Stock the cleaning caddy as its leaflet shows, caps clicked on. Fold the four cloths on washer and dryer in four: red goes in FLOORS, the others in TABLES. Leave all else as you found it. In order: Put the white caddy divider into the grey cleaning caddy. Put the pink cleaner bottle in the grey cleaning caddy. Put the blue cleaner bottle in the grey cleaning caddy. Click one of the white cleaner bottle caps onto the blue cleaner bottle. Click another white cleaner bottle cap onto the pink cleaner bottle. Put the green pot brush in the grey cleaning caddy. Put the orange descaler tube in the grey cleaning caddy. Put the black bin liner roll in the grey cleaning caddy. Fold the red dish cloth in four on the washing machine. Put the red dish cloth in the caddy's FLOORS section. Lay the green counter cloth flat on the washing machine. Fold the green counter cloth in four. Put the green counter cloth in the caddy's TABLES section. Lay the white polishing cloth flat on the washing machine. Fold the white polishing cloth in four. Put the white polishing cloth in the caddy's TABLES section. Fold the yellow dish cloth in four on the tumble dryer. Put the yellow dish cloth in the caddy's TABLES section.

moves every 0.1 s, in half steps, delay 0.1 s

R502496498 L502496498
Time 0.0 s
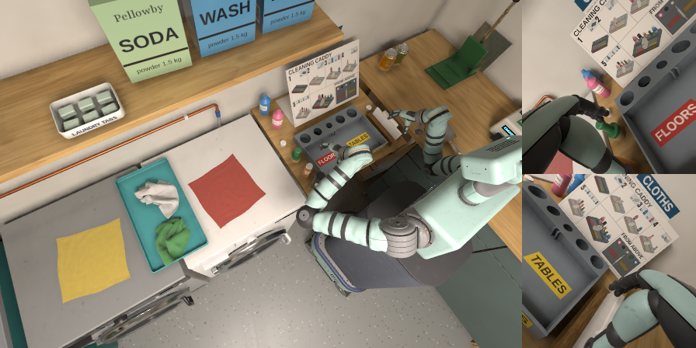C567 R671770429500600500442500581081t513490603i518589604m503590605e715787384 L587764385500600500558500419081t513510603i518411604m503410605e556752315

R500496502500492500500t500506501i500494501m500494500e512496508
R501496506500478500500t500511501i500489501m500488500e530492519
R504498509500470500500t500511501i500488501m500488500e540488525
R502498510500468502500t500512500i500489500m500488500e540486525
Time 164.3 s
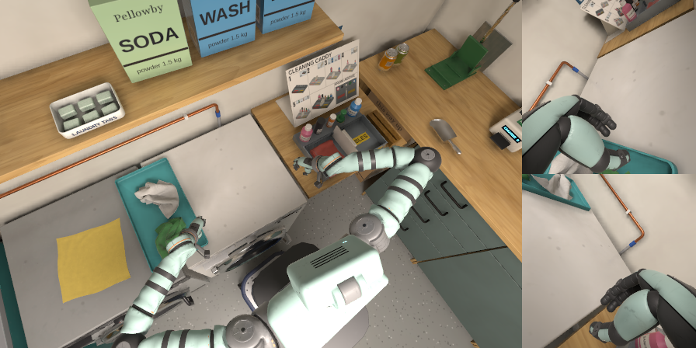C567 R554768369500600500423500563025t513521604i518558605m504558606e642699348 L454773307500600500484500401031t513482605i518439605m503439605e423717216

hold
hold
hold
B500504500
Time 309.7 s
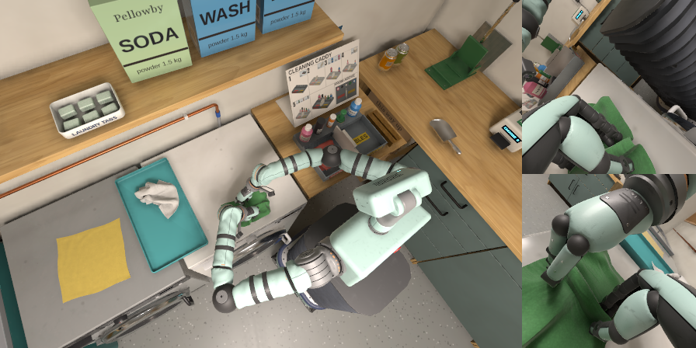C567 R494805346498600500414498449012t513521605i517544606m503547605e584751378 L504805329501600501414501450020t512491604i518460605m503457605e483753247

Rt500503500i500495499m500495500 L500504498t501494500m500500499
Rt500502499m500494500 Lt501489500i500503499m500500499
Rm500494500 Lt501484499i499506498m500502499
Rt500509498m500499499 Lt501485498i499506497m500504499
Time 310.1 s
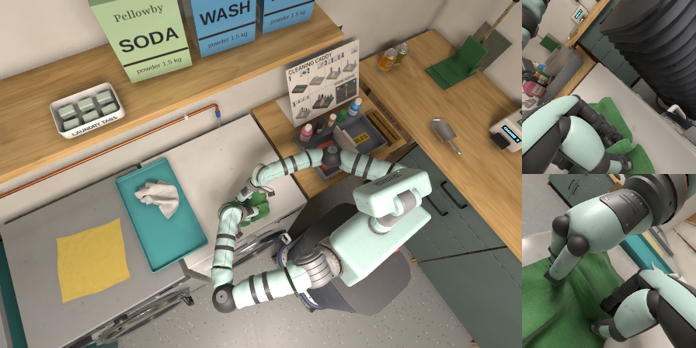C567 R494805346498600499414498449006t513522605i518540605m503541606e584751378 L504805328500600501414501450014t512488605i518463604m503459604e483753247

Rt501513497i500496498m500500498 Lt502487498m500504499
Rt501515497i499494498m501500499 Lt502491498m500504499
Rm501499499
Lm501503500
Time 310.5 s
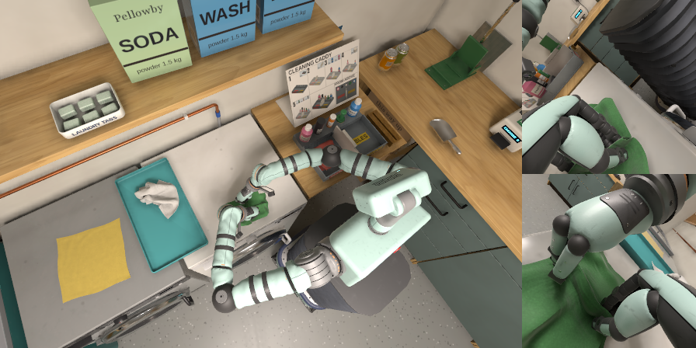C567 R494805346498600499414498449002t513527604i518540605m504542605e584751378 L504805328500600501414501450003t512479604i517465602m503463604e483753247

Lt501492499
Rm500497498
hold
hold
Rm500497499
hold
hold
Ri500493497
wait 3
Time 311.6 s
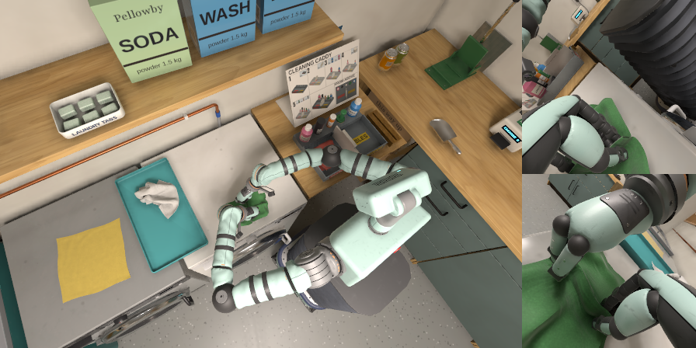C567 R494805346498600499414498449002t513527605i518540605m504542605e584751378 L504805328500600501414501450002t512479604i517465603m504464605e483753247

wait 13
R502496500 L502494500
R502486500 L502486500
R502480500 L502480500
R504476499 L504476499
R506474499 L506474499
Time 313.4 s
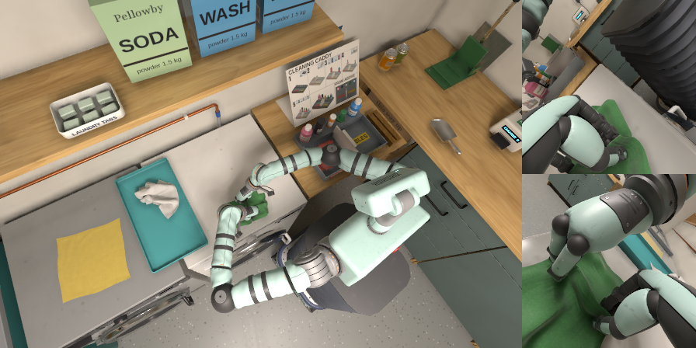C567 R494803346498600499414498449002t513527605i518540605m504542605e584750379 L504803329501600501414501450002t512478604i517465603m504464605e482752247

R506474501 L506474499
R507468503 L507468503
R509458504 L507458505
R511452506 L509454504
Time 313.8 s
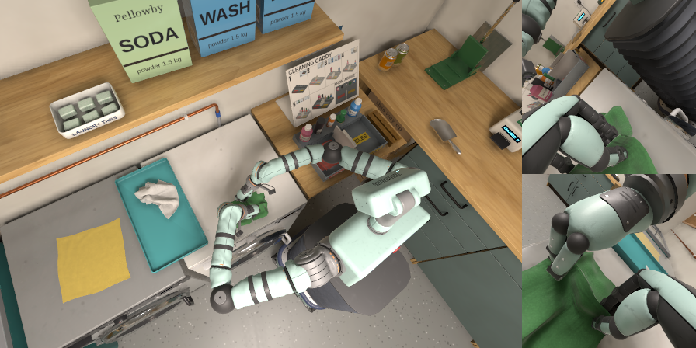C567 R494798346498600499414498449002t513527605i518540605m504542605e584747381 L505797329501600501414501450002t512478604i517465603m504464605e482748247

R511452504 L511452504
R511452504 L511452506
R511454504 L509454506
R511454506 L509454504
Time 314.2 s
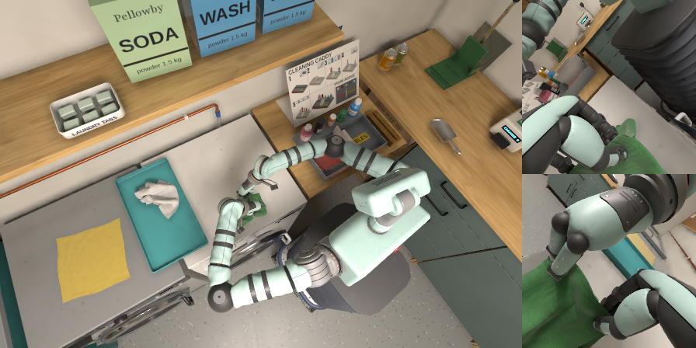C567 R496788347498600499414498449002t513527605i518540605m504542605e585742384 L506787330501600501414501450002t512478604i517465603m504464605e481743248

R511454506 L511454504
R511452506 L511454504
R511452504 L511454506
R511454504e503470506 L511454506
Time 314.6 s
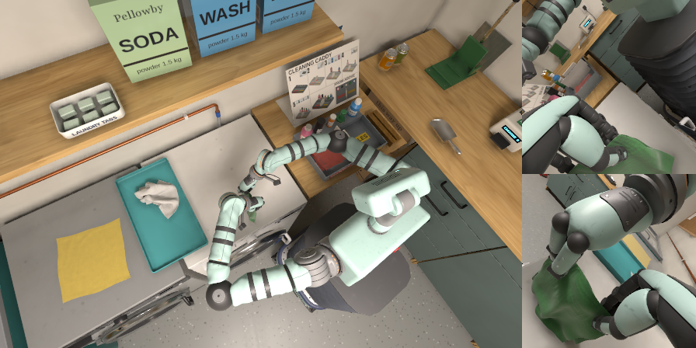C567 R498778349498600499414498449002t513527605i518540605m504542605e587736387 L508778331501600501414501450002t512478604i517465603m504464605e480739249

R511456504 L509456504
R509472502 L507472503
hold
hold
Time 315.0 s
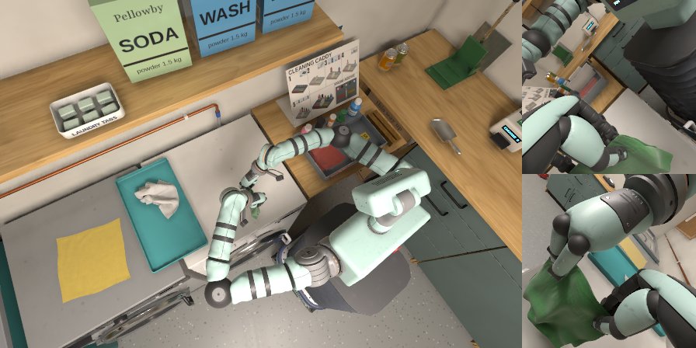C567 R499770350498600499414498449002t513527605i518540605m504542605e588731388 L509770332501600501414501450002t512478604i517465603m504464605e479735251

hold
hold
hold
L504496499
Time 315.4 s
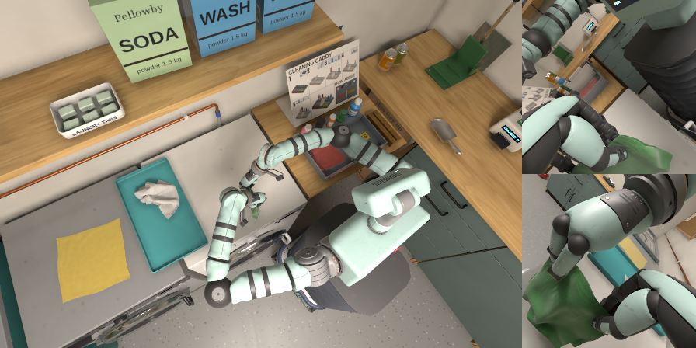C567 R499770350498600499414498449002t513527605i518540605m504542605e588731388 L509770332501600501414501450002t512478604i517465603m504464605e479735251

hold
hold
hold
hold
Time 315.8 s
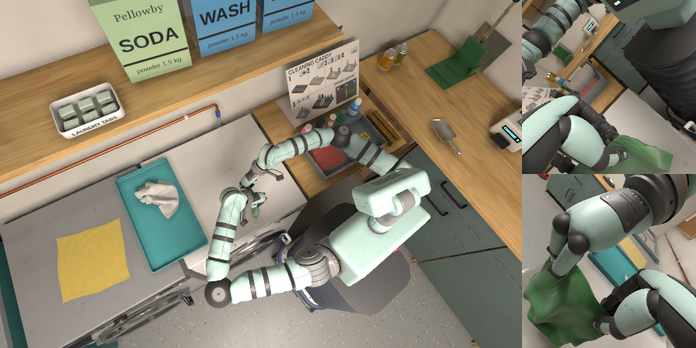C567 R499770350498600499414498449002t513527605i518540605m504542605e588731388 L509770332501600501414501450002t512478604i517465603m504464605e479735251

hold
hold
hold
hold
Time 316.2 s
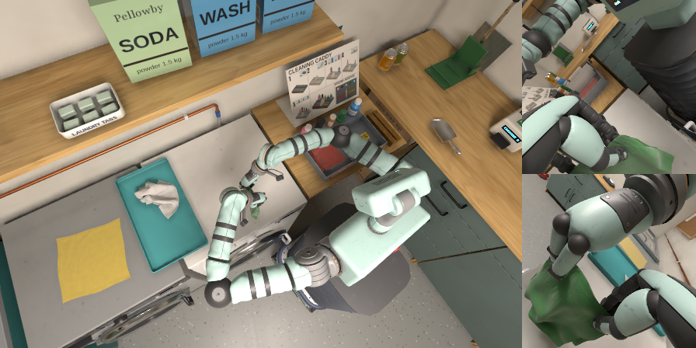C567 R499770350498600499414498449002t513527605i518540605m504542605e588731388 L509770332501600501414501450002t512478604i517465603m504464605e479735251

hold
hold
hold
R520474508 L525474511
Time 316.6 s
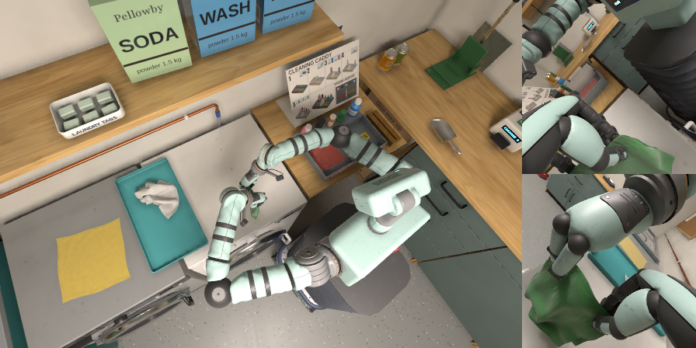C567 R499770350498600499414498449002t513527605i518540605m504542605e588731388 L509770332501600501414501450002t512478604i517465603m504464605e479735251

R536450519 L547450523
R546442526 L557442530
R546442526 L557444532
R543444522 L555444530
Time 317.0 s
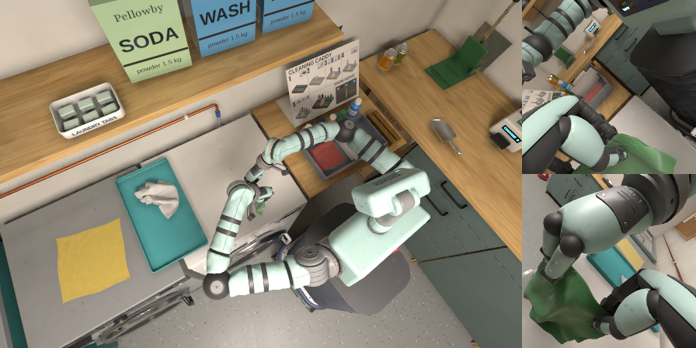C567 R505762353498600499414498450002t513527605i518540605m504542605e593726394 L517762337501600501414501450002t512478604i517465603m504464605e478734259

R543446522 L554446528
R550460527 L556460528
R559474531 L559476531
R561480533 L562482535
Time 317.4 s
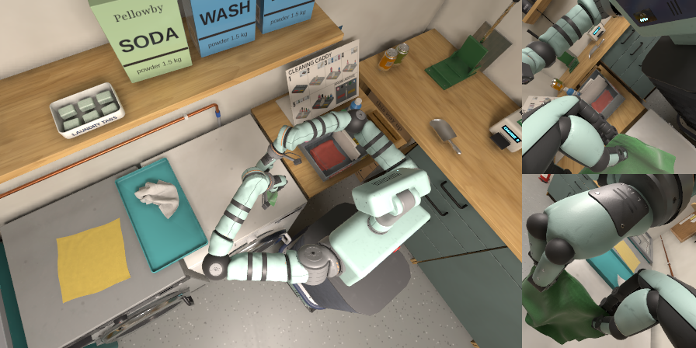C567 R515751359498600500414498449002t513527605i518540605m504542605e601721401 L529751343501600500414501450002t512478604i517465603m504464605e476730272

R562484535 L562482535
R561484533 L561482533
R561482533 L561482533
R561482533 L561482533
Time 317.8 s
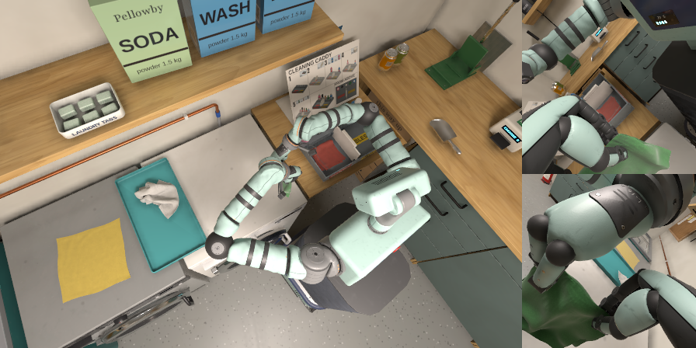C567 R528748367497600499414497449002t513527605i518540605m504542605e614719408 L542748351501600500414501450002t512478604i517465603m504464605e478728288

R561484533 L561482533
R562488537 L562488535
R563494541 L563494541
R563496543 L563498543
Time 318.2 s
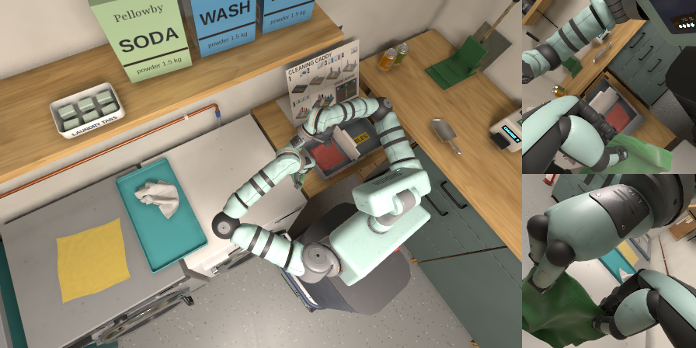C567 R541745374497600499414497449002t513527605i518540605m504542605e627719413 L555745359501600500413501450002t512478604i517465603m504464605e483725303

R563498543 L563498541
R563498541 L563498541
R565498540 L563496541
R563496541 L563496541
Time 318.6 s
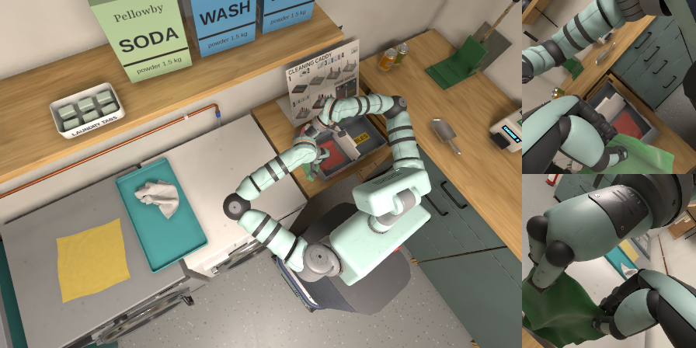C567 R555745384497600499414497449002t513527605i518540605m504542605e643721416 L569745369501600500413501450002t512478604i517465603m504464605e492723317

R556498538 L558498538
R535498522 L535498522
hold
hold
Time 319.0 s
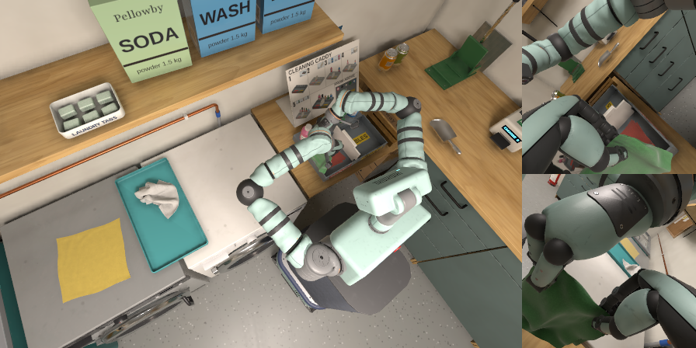C567 R567745392497600499414497449002t513527605i518540605m504542605e655722416 L581745377500600500413500450002t512478604i517465603m504464605e501721327

hold
hold
hold
hold
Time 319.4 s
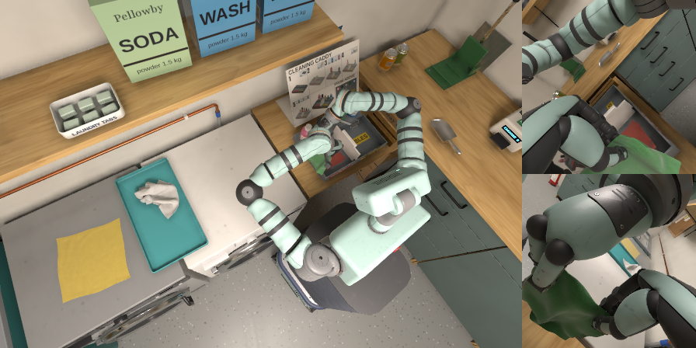C567 R566745392498600499414498449002t513527605i518540605m504542605e655722416 L580745376501600501414501450002t512478604i517465603m504464605e501721327

R499498496
hold
hold
hold
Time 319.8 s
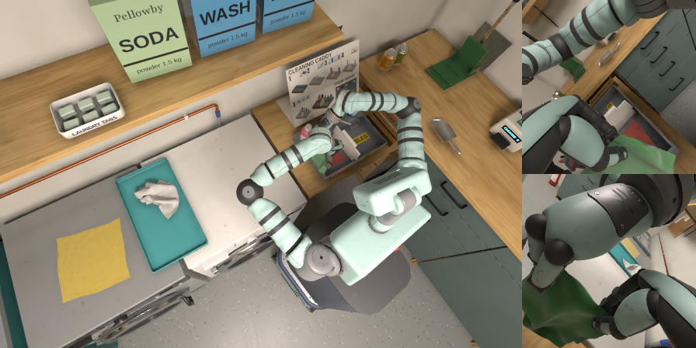C567 R566745392498600499414498449002t513527605i518540605m504542605e655722416 L581745377501600501414501450002t512478604i517465603m504464605e501721327

L499498496
B500498500
B500491500
B500479500
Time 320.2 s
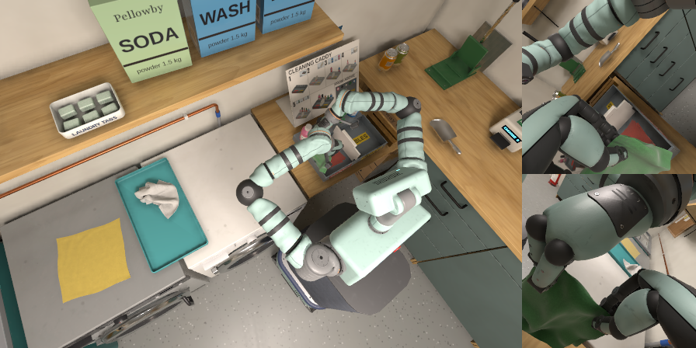C567 R566745392498600499414498449002t513527605i518540605m504542605e655722416 L580745377501600501414501450002t512478604i517465603m504464605e501721327

B500467500
B500456500
B500447500
B500440500
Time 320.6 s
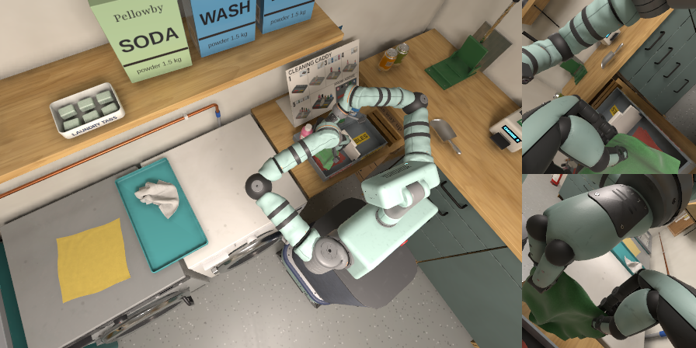C567 R576745399498600499414498449002t513527605i518540605m504542605e667722424 L591745384501600501414502450002t512478604i517465603m504464605e512721335

B500438500
B500439500
B500443500
B500450500
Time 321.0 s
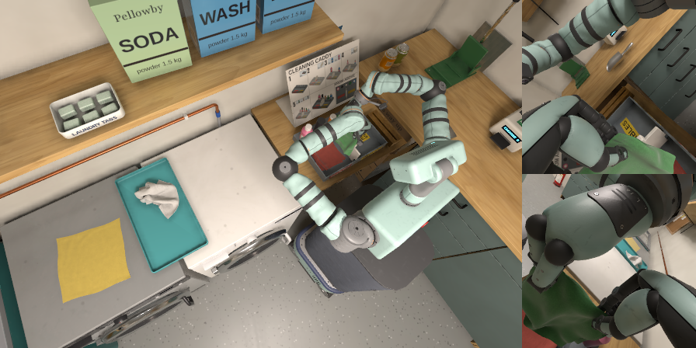C567 R600745416498600499414498449002t513527605i518540605m504542605e688722440 L614745401501600501414501450002t512478604i517465603m504464605e534721351

B500458500
B500469500
B500481500
hold
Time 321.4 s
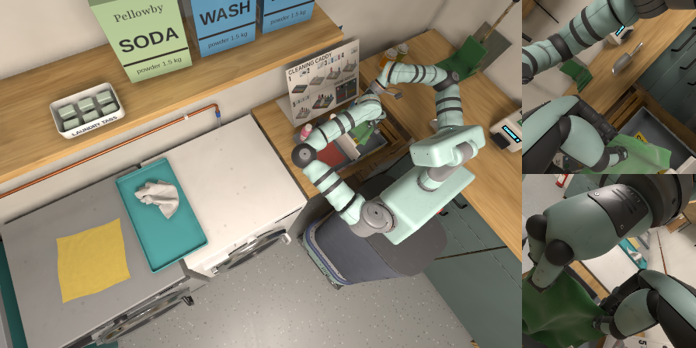C567 R615745428498600499414497449002t513527605i518540605m504542605e703721451 L629745412501600500414501450002t512478604i517465603m504464605e549721362

hold
hold
hold
hold
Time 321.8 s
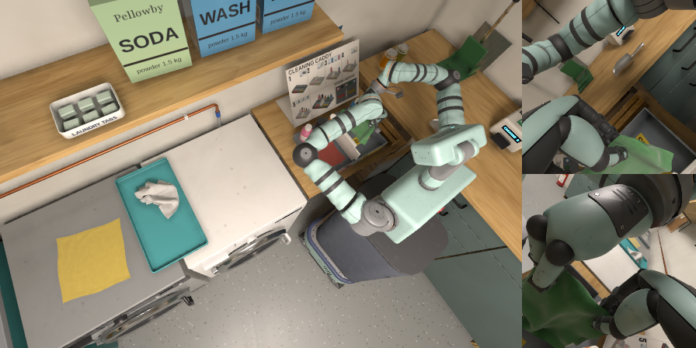C567 R615745427498600499414498449002t513527605i518540605m504542605e704721452 L629745412501600501414501450002t512478604i517465603m504464605e550722363

hold
hold
hold
hold
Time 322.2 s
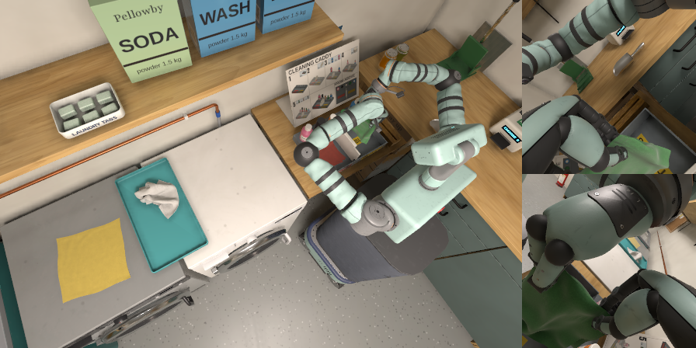C567 R616745428498600499414498449002t513527605i518540605m504542605e705722452 L630745413501600501414501450002t512478604i517465603m504464605e551721363

hold
hold
hold
hold
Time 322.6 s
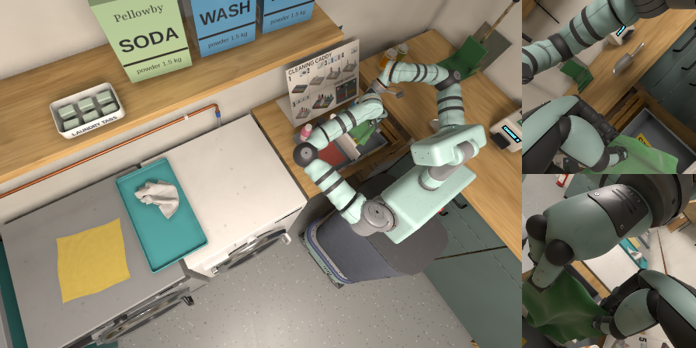C567 R616745428498600499414498449002t513527605i518540605m504542605e705722452 L630745412501600501414501450002t512478604i517465603m504464605e551721363

hold
hold
hold
hold
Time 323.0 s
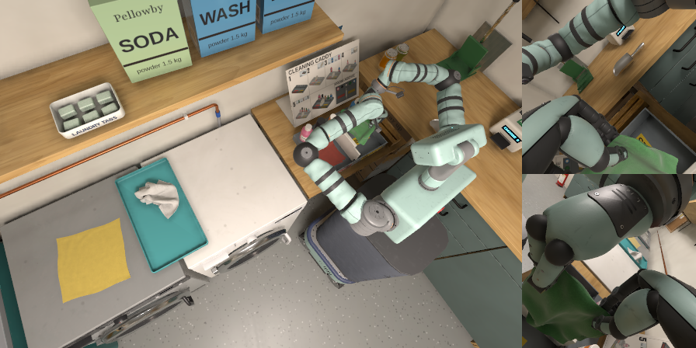C567 R616745428498600499414498449002t513527605i518540605m504542605e705722452 L630745413501600501414501450002t512478604i517465603m504464605e551721363

hold
hold
hold
hold
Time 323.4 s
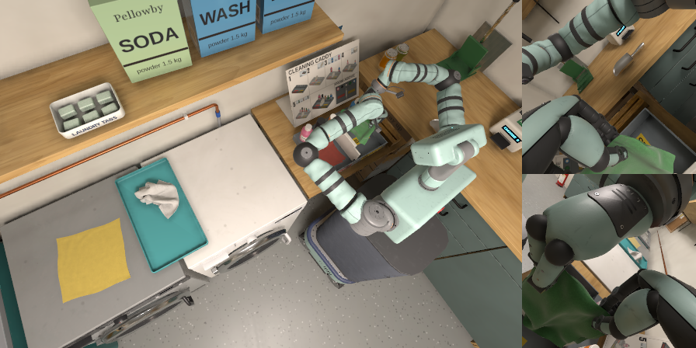C567 R616745428498600499414498449002t513527605i518540605m504542605e705722452 L630745413501600501414501450002t512478604i517465603m504464605e551721363

hold
hold
hold
hold
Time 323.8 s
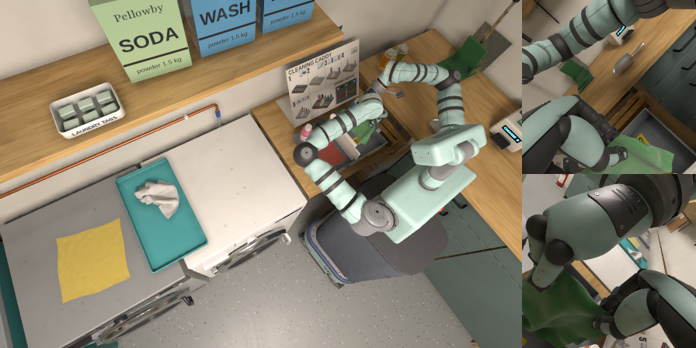C567 R616745428498600499414498449002t513527605i518540605m504542605e705722452 L630745413501600501414501450002t512478604i517465603m504464605e551721363

hold
hold
hold
hold
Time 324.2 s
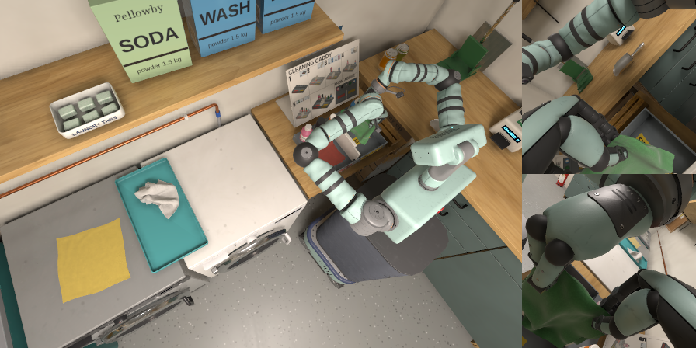C567 R616745428498600499414498449002t513527605i518540605m504542605e705722452 L630745413501600501414501450002t512478604i517465603m504464605e551721363

hold
hold
R508522500 L508522500
R515544505 L515546505
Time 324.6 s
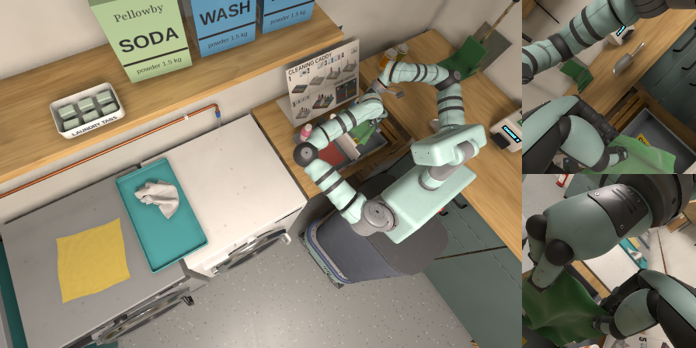C567 R616745428498600499414498449002t513527605i518540605m504542605e705722452 L630745413501600501414501450002t512478604i517465603m504464605e551721363

R513546504500500498500 L513546504
R506538501 L504538499
R500534498 L499536496
R497532494 L499532494
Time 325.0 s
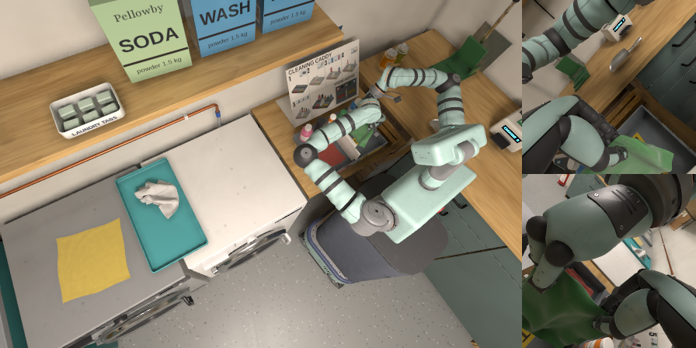C567 R618755429499600499414498449002t513527605i518540605m504542605e708727452 L632755414501600500414501450002t512478604i517465603m504464605e551728364

R495528493 L495526493
R492522491 L492522491
R490520490 L490520490
R490520490 L490520490
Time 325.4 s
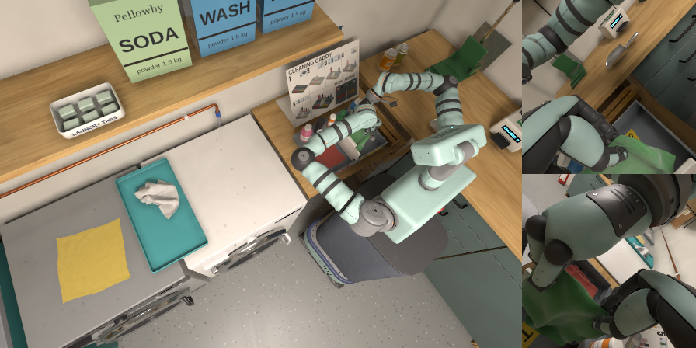C567 R617762429499600499414498449002t513527605i518540605m504542605e707731452 L631762413501600501414501450002t512478604i517465603m504464605e550733363

R490518490 L488520490
R490518490 L488518490
R493520493 L495520493
R497522496 L499522496
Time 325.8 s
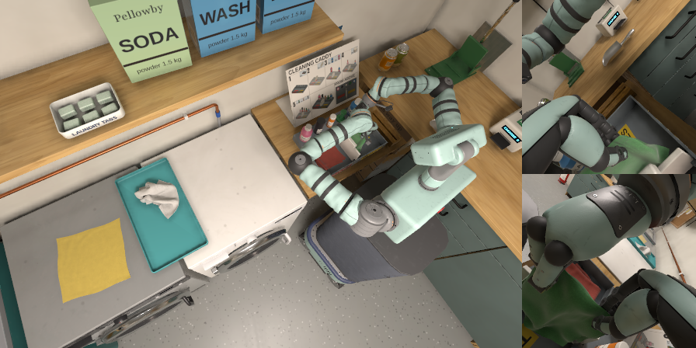C567 R615767427499600499414498449002t513527605i518540605m504542605e705734452 L629767411501600501414501450002t512478604i517465603m504464605e548736361

R500522498 L502522498
R502520498 L502520498
R504518499 L502516500
R506514501 L506514501
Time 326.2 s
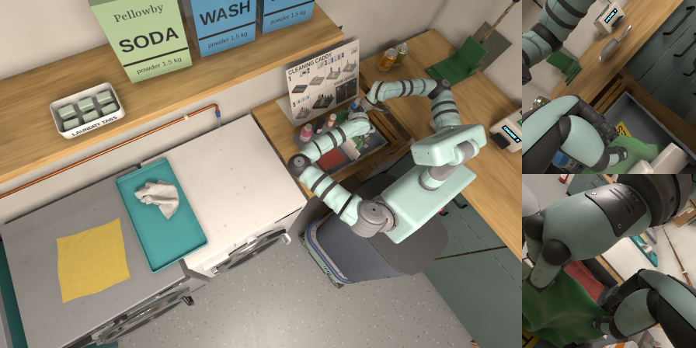C567 R615772427499600499414498449002t513527605i518540605m504542605e705737452 L629772411501600501414501450002t512478604i517465603m504464605e548740361

R509512502 L509512502
R509510502 L509512502
R511508506 L511510506
R516508507 L516508507
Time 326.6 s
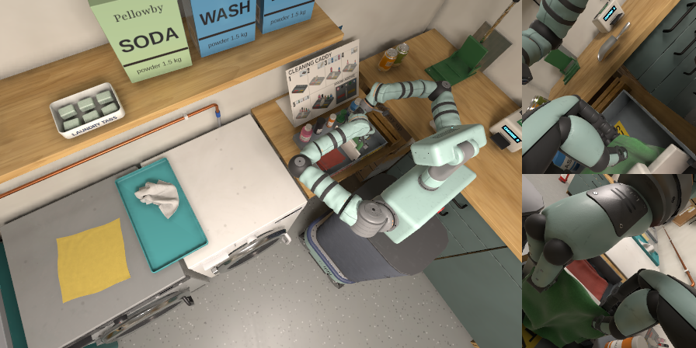C567 R616776428499600499414498449002t513527605i518540605m504542605e707739452 L630776412501600500414501450002t512478604i517465603m504464605e549743361

R518508509 L518508509
R518508509 L518508509
R518508509 L518508507
R518508507502500500500 L518508507
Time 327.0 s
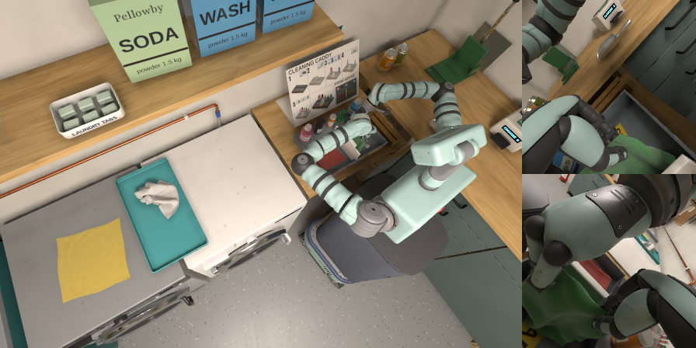C567 R620778430499600499414498449002t513527605i518540605m504542605e711740451 L634778415501600500414501450002t512478604i517465603m504464605e552744364

R511504502
hold
hold
L500498498
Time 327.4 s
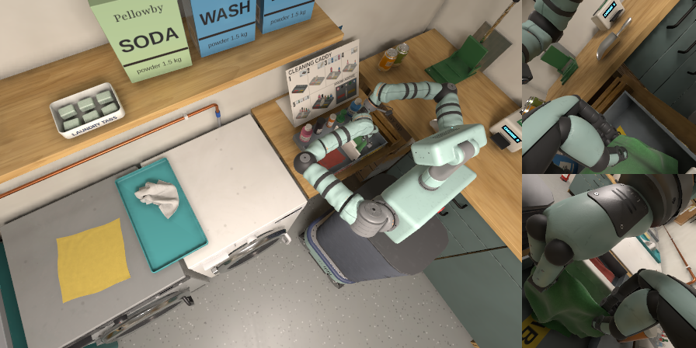C567 R622780432499600499414499449002t513527605i518540605m504542605e714740451 L636780416501600500414501450002t512478604i517465603m504464605e554745366

hold
hold
hold
R497496496 L499496496
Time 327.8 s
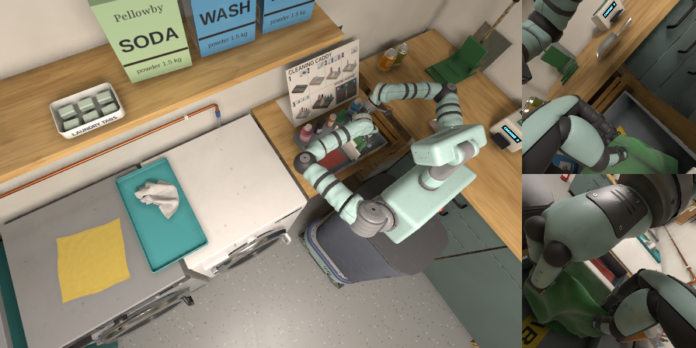C567 R622780432499600499414499449002t513527605i518540605m504542605e714740451 L636780416501600501414501450002t512478604i517465603m504464605e555745366

hold
hold
hold
R493488493 L493488493
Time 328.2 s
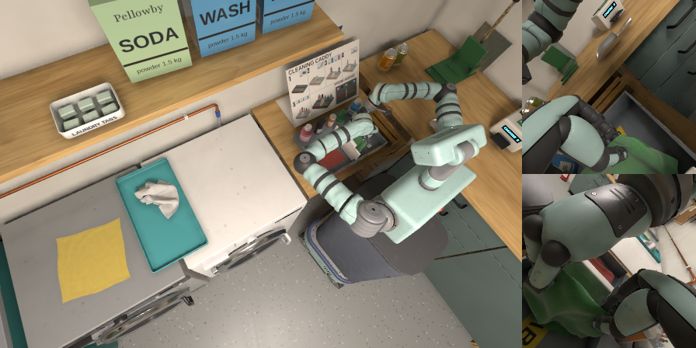C567 R622780432499600499414499449002t513527605i518540605m504542605e713740451 L636780416501600501414501450002t512478604i517465603m504464605e554745366

R486478489 L483478487
R481474485 L480474483
R480474483 L481474485
R482474483 L483474487
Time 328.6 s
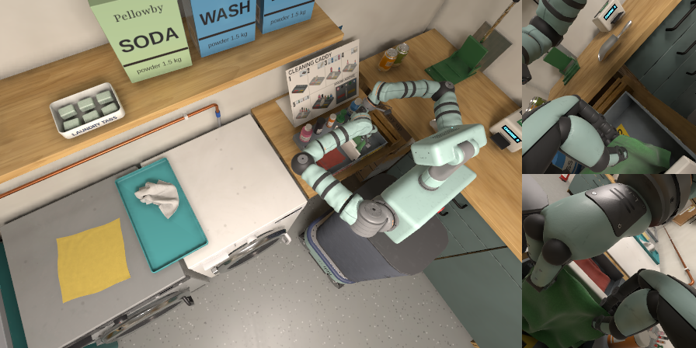C567 R619776430499600500414499449002t513527605i518540605m504542605e710739451 L633776414501600501414501450002t512478604i517465603m504464605e552743364

R483474485 L483474487
R483476487 L483476485e485496487
R483478487 L483478485
R488488490 L488488490
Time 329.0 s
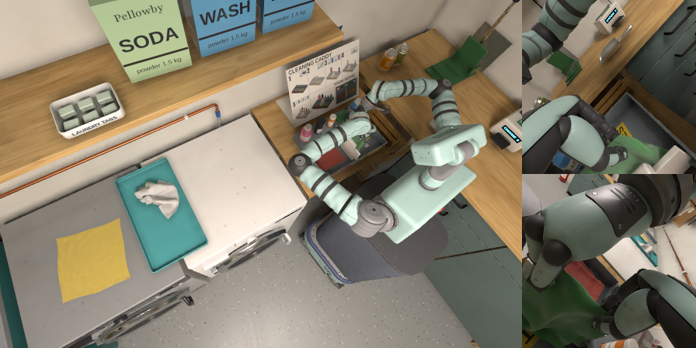C567 R615771427499600500414499449002t513527605i518540605m504542605e706736452 L629771411501600501414501450002t512478604i517465603m504464605e548740361

R495502493 L495502495
R497506496 L499508496
R500506498 L500508498
R506506501 L506504501
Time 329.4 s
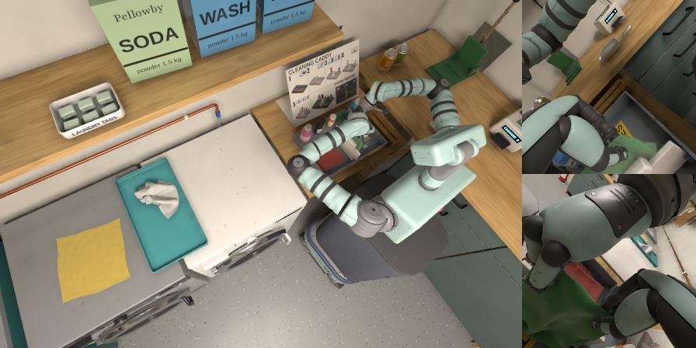C567 R613771426499600500414499449002t513527605i518540605m504542605e704736452 L628772411501600501414501450002t512478604i517465603m504464605e547740360

R513504506 L513502504
R516500507 L516502507
R516500507 L516502509
R516502507 L516502507
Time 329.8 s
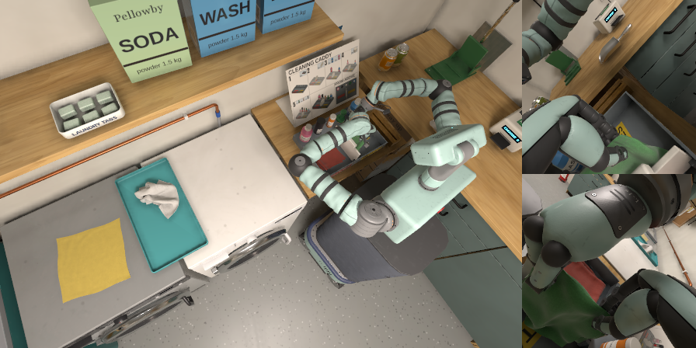C567 R616773428499600500414499449002t513527605i518540605m504542605e706737452 L630773412501600500414501450002t512478604i517465603m504464605e549741362

R516502507 L515502505
R516502507 L515500505
R516502507 L516500507
R515502505 L516502507
